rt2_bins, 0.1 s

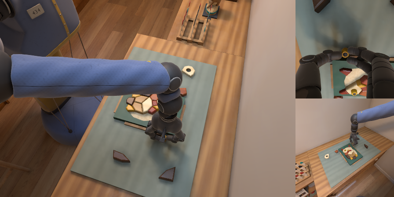R 860 -206 36, -1 0 -100, -99 -17 1, 13, tips 0 -19 159, 15 16 160, -15 17 160. Base. Camera 980 -578 893, -26 49 -83, 88 47 0

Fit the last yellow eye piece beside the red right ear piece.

0 128 128 128 128 128 128 255 128 131 126 128 125 127 128 125 127 128 128 128
